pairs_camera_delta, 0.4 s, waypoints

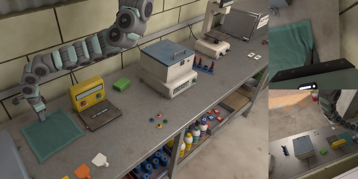R -506 157 1123, -6 72 70, -68 -54 50, 4. Base. Camera 855, 0 -77 -64

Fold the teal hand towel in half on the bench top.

position x=+7 y=-2 z=-15 rotation rx=+12.4 ry=-7.5 rz=+9.0 grip=+1 | base forward=+0 left=+0 turn_left=+0.0
